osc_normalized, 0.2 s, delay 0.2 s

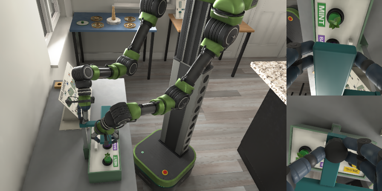R 697 -72 1102, 16 -6 -99, -34 -94 0, 22, tips 0 -19 144, 12 20 146, -12 20 146. L 675 81 1064, -13 -16 -98, 80 -60 -1, 50, tips 0 33 145, 12 -33 146, -12 -34 146. Base. Camera 1056 655 1916, -56 -52 -64, -72 70 6

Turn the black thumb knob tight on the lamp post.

[0.000, 0.000, 0.000, -0.004, 0.002, -0.395, 0.89, 0.000, 0.000, 0.000, 0.000, 0.000, 0.000, 0.000, 0.000, 0.000, 0.000, 0.000, 0.000, 0.000, 0.000, 0.000, 0.45, 0.000, 0.000, 0.000, 0.000, 0.000, 0.000, 0.000, 0.000, 0.000, 0.000, 0.000, 0.000]
